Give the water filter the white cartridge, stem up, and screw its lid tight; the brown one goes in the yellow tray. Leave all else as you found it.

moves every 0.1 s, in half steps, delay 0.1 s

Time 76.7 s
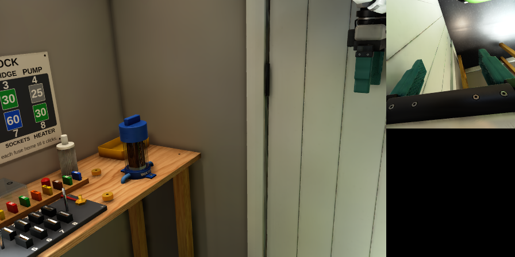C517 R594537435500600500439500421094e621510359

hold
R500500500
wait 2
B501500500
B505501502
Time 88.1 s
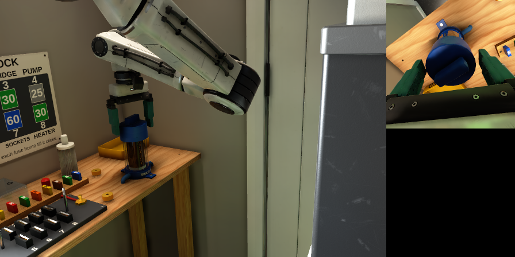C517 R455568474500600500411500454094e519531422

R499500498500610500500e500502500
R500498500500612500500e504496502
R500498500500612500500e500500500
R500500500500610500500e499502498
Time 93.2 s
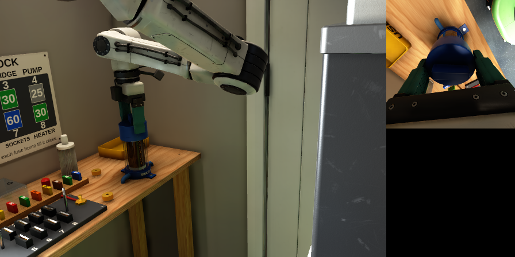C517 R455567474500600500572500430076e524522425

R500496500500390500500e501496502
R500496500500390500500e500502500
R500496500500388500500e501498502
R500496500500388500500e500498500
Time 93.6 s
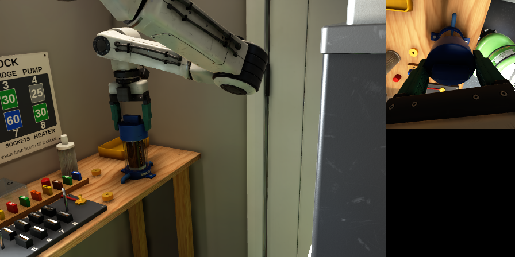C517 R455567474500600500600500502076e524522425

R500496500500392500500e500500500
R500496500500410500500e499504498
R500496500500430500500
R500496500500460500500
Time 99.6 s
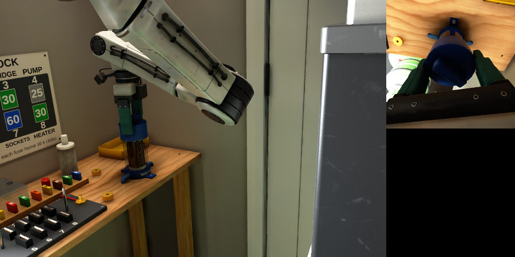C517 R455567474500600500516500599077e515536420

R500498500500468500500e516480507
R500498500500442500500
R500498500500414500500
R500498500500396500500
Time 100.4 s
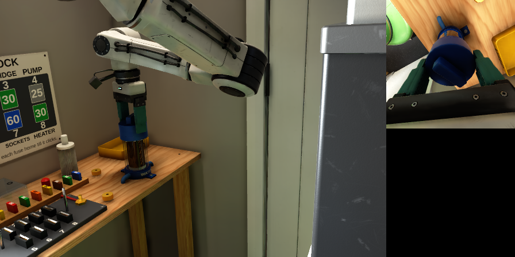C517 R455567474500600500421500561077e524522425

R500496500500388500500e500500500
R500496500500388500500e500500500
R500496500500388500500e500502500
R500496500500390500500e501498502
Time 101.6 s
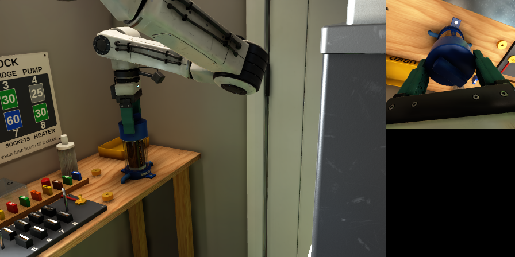C517 R455567474500600500516500401077e524523425

R500494500500388500500e497500503
R500494500500390500500e500496503
R500494500500390500500e497500503
R500494500500388500500e500496503
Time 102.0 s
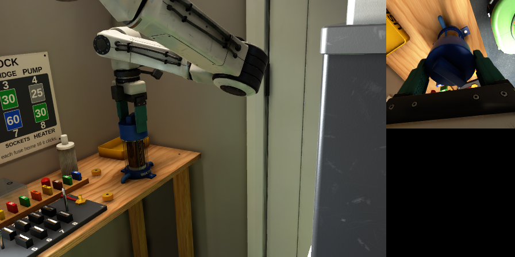C517 R455567474500600500587500451077e524523425

R500494500500388500500e500498503
R500494500500388500500e498500501
R500494500500390500500e501494504
R500494500502396499500e508478509
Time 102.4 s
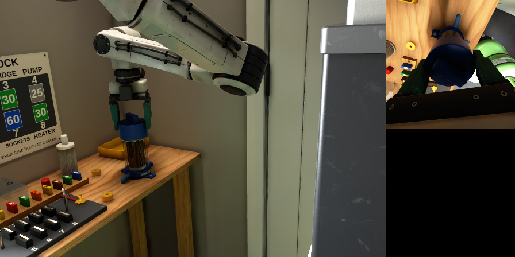C517 R455567474500600500598500518077e524522425

R500494500502414499500e501494504
R500494500502440499500e497506500
R500494500502470499500
hold
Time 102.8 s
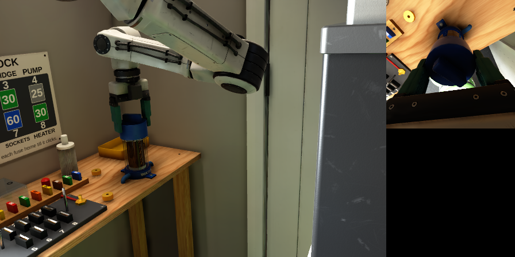C517 R455567474500600500574500567077e524522425

hold
R500500500500500500500
hold
hold
hold
R500500500500500500517
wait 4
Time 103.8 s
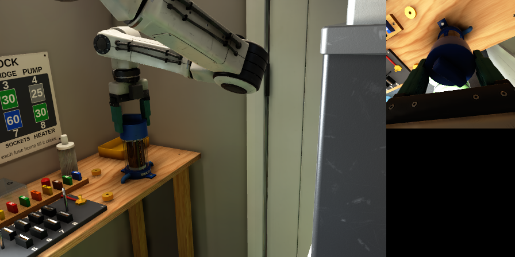C517 R455567474500600500574500567080e524522425

hold
hold
R500498500500516500500
R500494500502538499500
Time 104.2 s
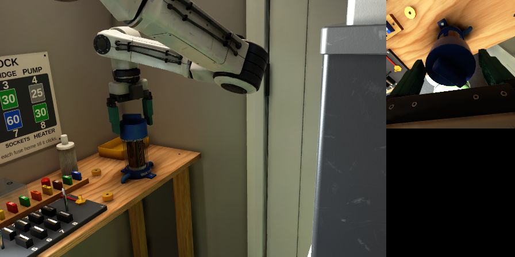C517 R455567474500600500574500567094e524522425

R500494500502568499500
R499498498500592500500e474546485
R500500500500606500500e478538487
R502500499500610500500e485522492
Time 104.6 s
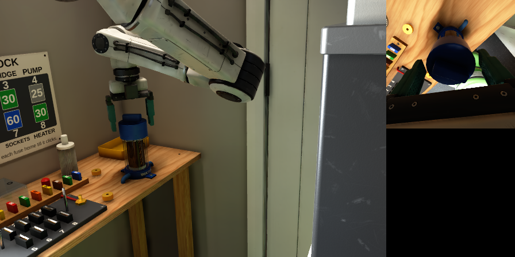C517 R455566474500600500598500520094e520529423

R502498499500610500500e499502498
R500500500500612500500e496506498
R500500500500612500500e498502501
R500500500500610500500e503494503
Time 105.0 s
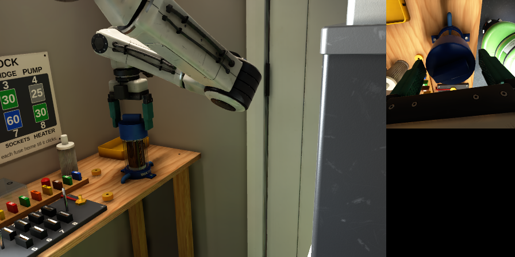C517 R455566474500600500583500444094e519531422

R500500500500610500500e501498502
R500500500500612500500e500500500
R500500500500612500500e500502500
R500498500500610500500e500498500
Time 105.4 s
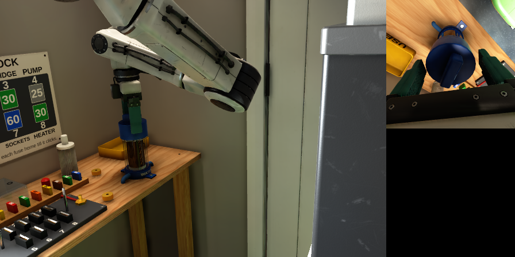C517 R455566474500600500518500402094e520530422

R500500500500610500500e501496502
R500500500500610500500e501496502
R500500500500612500500e497506497
R500500500500612500500e499502498
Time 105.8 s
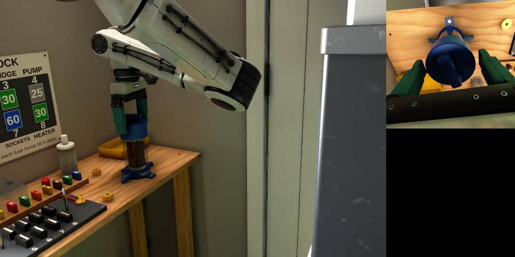C517 R455566474500600500443500418094e519530422

R500500500500610500500e504496502
R500500500500610500500e502500499
R500500500500612500500e503498500
R500500500500612500500e499504498
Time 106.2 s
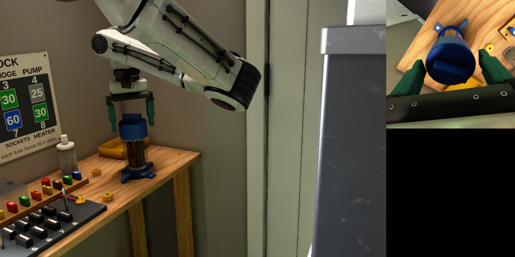C517 R455566474500600500401500484094e519530422

R500500500500610500500e500504497
R499498498501610502500e500504497
R500500500501612502500e500500497
R500500500500612500500e503498500
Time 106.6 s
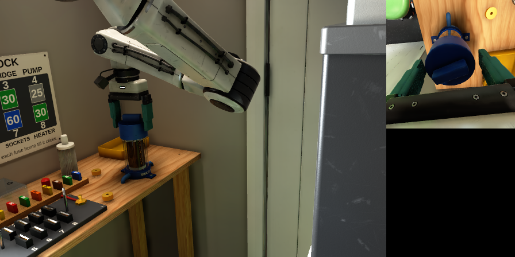C517 R455566474500600500419500559094e519531422

R500500500500610500500e495508497
R500500500500610500500e495508497
R499500498500598500500
R500500500500580500500e484524490
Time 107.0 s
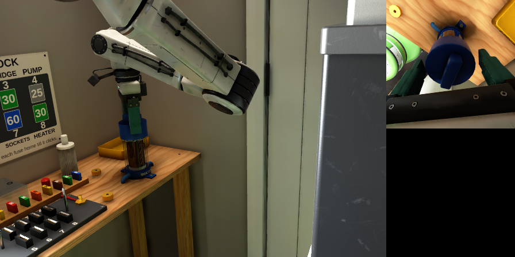C517 R455567474500600500485500599094e518533421

R500500500500550500500
R502498499500522500500
hold
R500500500500500500460
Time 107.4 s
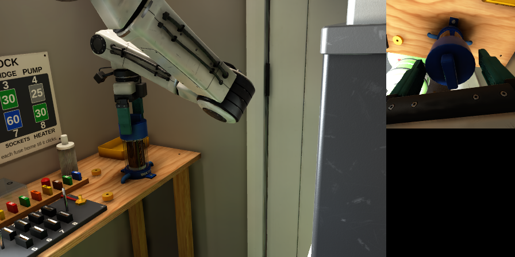C517 R455567474500600500516500599094e516535420

R500500500500500500460
R500500500500500500460
hold
hold
R500500500500500500460
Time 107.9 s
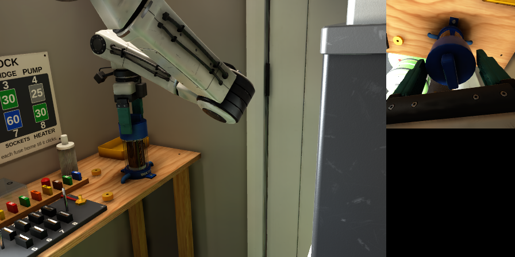C517 R455567474500600500516500599078e516535420

R500500500500500500460
R500500500500500500490
R500500500500500500490
R500498500500484500490
R500498500500460500500
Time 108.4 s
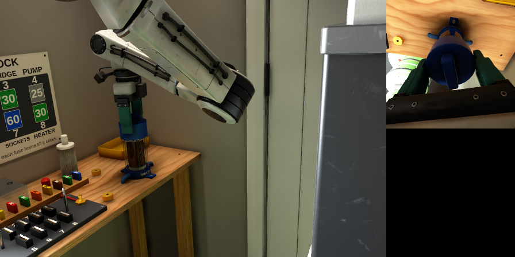C517 R455567474500600500515500599077e516535420

R500498500500430500500
R500498500500404500500
R500498500500390500500e535442523
R500498500500386500500
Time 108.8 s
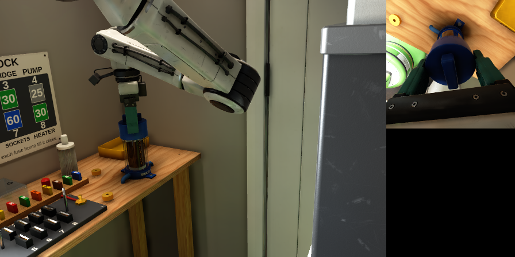C517 R455567474500600500461500592077e522526424

R500498500500386500500e515470511
R500498500500384500500e507486505
R500496500500384500500e501498502
R500496500500386500500e498500501
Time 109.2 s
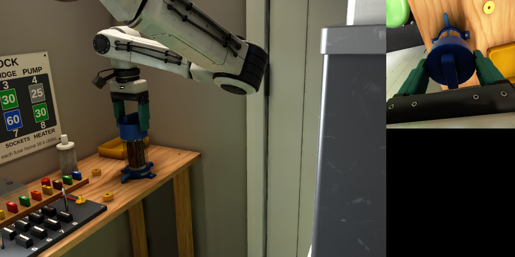C517 R455567474500600500406500534077e524522425

R500496500500386500500e498498501
R500496500500384500500e498500501
R500496500500384500500e500496503
R500496500500386500500e498500501
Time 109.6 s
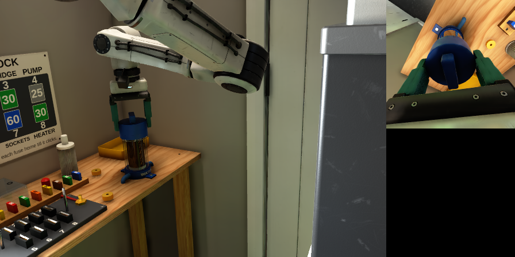C517 R455566474500600500411500454077e524522425

R500496500500386500500e498500501
R500496500500384500500e501494504
R500496500500384500500e498500501
R500496500500386500500e500498503
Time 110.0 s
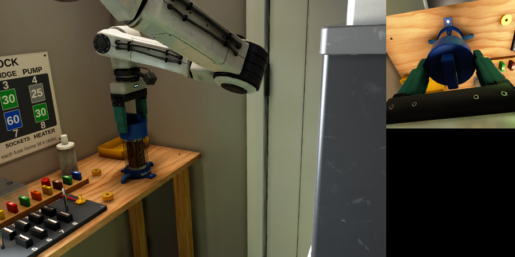C517 R455566474500600500473500404077e524522425

R500494500500386500500e498500501
R500494500500384500500e498500501
R500494500500384500500e500496503
R500494500500386500500e498500501
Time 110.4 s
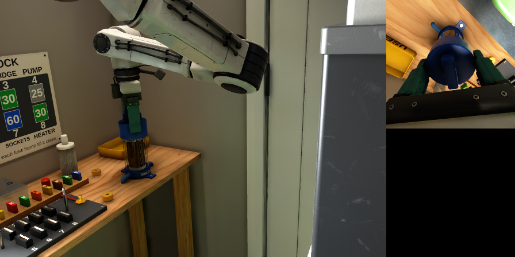C517 R455566474500600500552500415077e524522425

R500494500500398500500e501494504
R500494500500418500500e497504500
R500494500500448500500e492514497
R499498498500476500500
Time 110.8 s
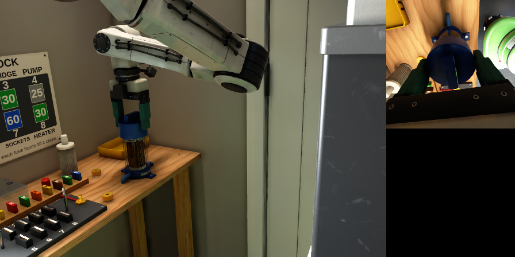C517 R455565474500600500594500465077e524523425

hold
hold
R500486500500504500500
R501470502500508500500
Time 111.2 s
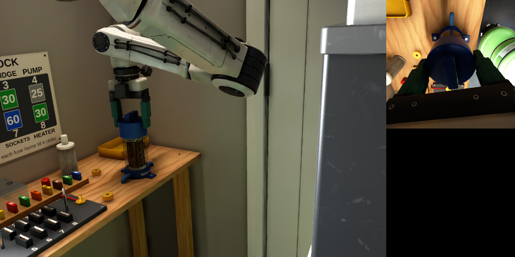C517 R455565474500600500595500470077e523523425

R505456506500518500500
R510452512500528500500
R518462524500534500500
R527476538500538500500
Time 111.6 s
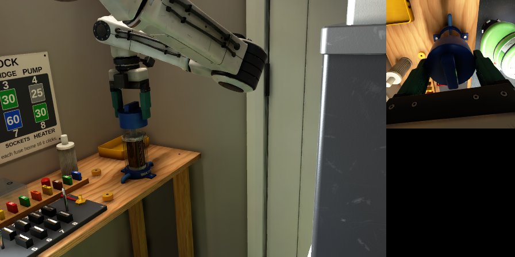C517 R456557476500600500590500456077e524520427

R533490545500538500500
R536496548500538500500
R536500551500538500500e494502508
R537498553502538499500e492502509
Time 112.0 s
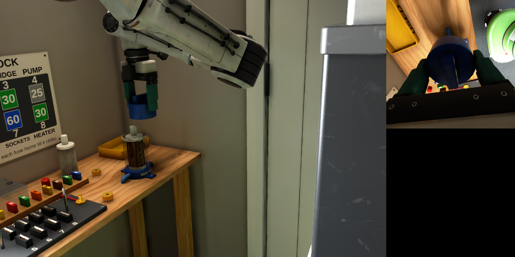C517 R463555485500600500575500434077e523519429

R537500550502538499500
R536504548500538500500
R532514544500538500500
R528526539500538500500
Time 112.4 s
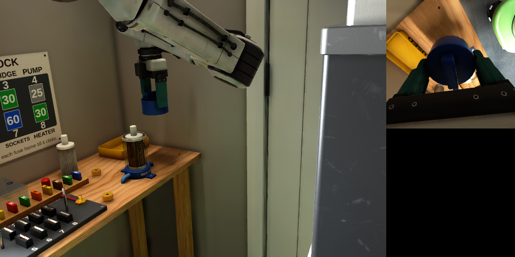C517 R470556496500600499554500416077e522519431

R520546530502540499500
R515564521502540499500
R508586509502538499500
R503602503500538500500e471556475
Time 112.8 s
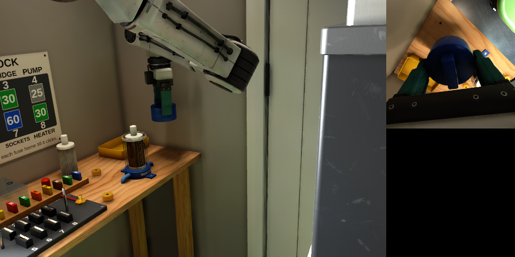C517 R474566502500600500528500404077e518525429

R500608500500536500500
R500600500500534500500
R499580498502528499500
R499558498503520500500
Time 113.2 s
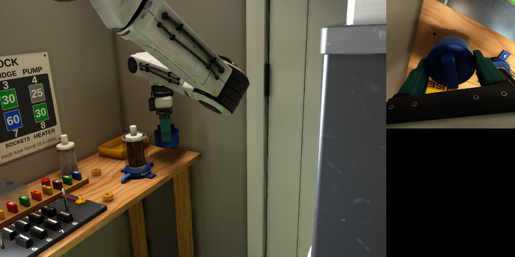C517 R475588502500600499502499400077e512535425

R500538500
R503526500500502500517
R500514500
hold
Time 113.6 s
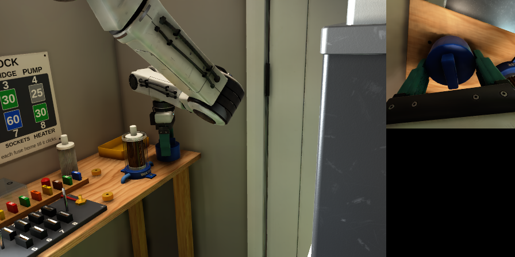C517 R475596502500600500496500400077e511537424

hold
hold
hold
hold
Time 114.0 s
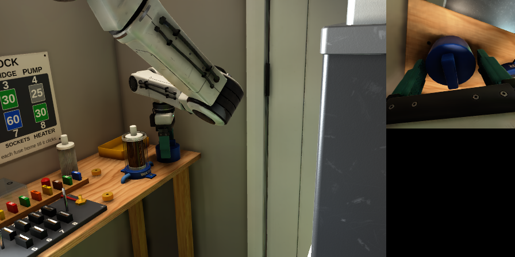C517 R474596502500600500497500400094e511537424

hold
R500484500
R500464500500502500495
R500436500
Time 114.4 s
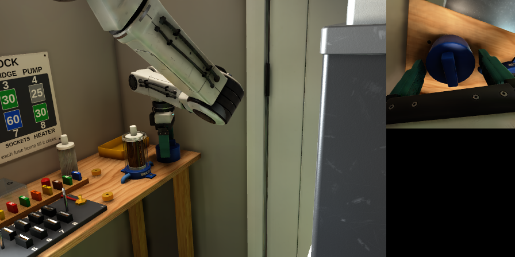C517 R474591502500600500496500400094e511536424

R500414500500504503483e513482510
R500396500500510506500
R497392497501512507472
R494392492501514507500
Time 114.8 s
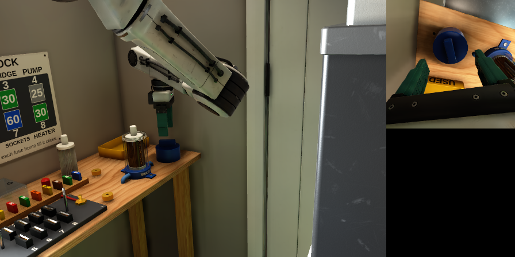C517 R474573501497600501490500400073e515532427

R486398483501518510480
R468420459501520510500e519484494
R451448434501522510491e529488478
R440476417501520510500e535490467
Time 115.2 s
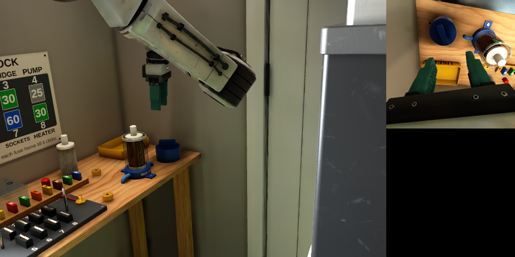C517 R468556493491600503477501403046e519528426

R436496413502520512493e520512459
R439516416501518510500e512522456
R446534428502516509500e508524457
R468552454501510504500e503524461
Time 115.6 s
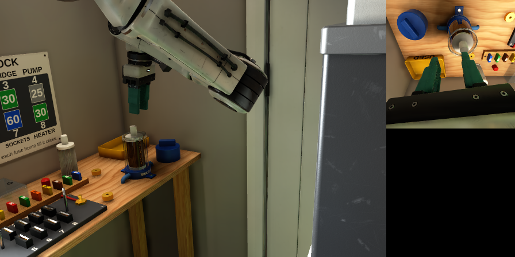C517 R455559475485599507463501407039e523531417

R485560479500504503500
R496552495
R500538500498500501497
R503520500
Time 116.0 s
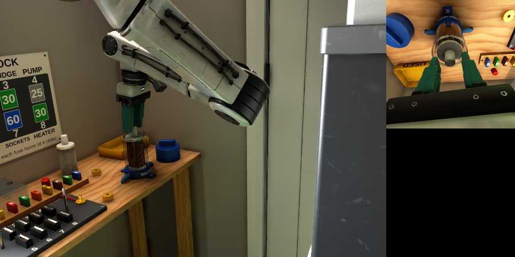C517 R454569474484598506462500407039e522535412

R500508500500500500500
R500500500
R500498500500500500464
R500498500
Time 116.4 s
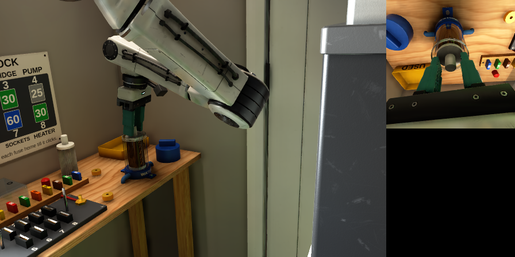C517 R454570474484598506462500407027e522536411

hold
hold
hold
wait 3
R500486500
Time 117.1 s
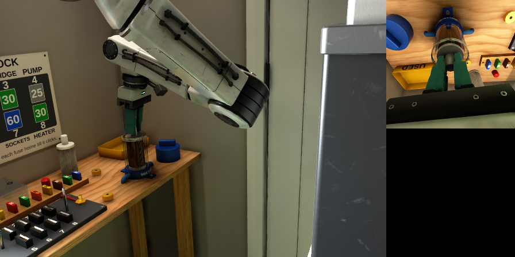C517 R454570474484599506462500407017e522536412

R500470500
R500446500
R500422500
R500404500
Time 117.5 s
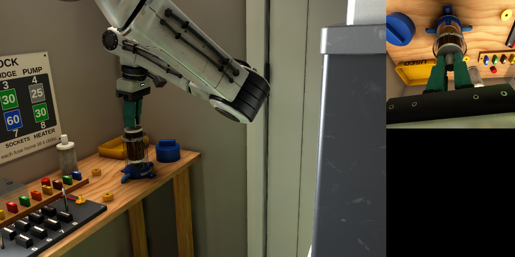C517 R454560474484598506462500408017e523532416

R500398503
R491406523
R480424551
R468456580
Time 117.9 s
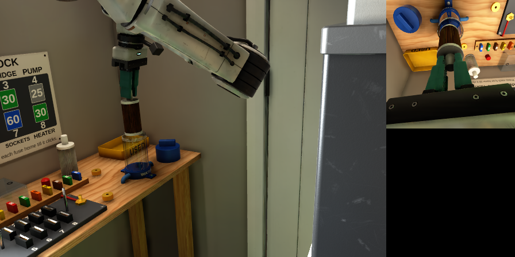C517 R452541479484599506462499407017e523520428

R461486596
R459502606e451474568
R460506608e444476567
R459506609503500500500e431488561
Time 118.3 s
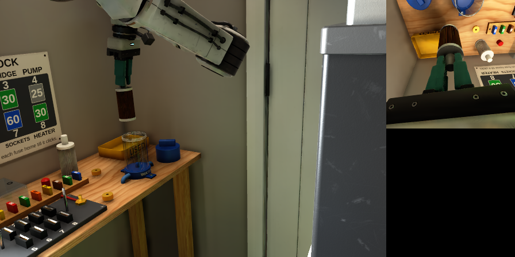C517 R444539500484599505462499407017e513513443

R461514605e423498555
R465540591e433506539
R473570573e439526521
R485590541e452552496
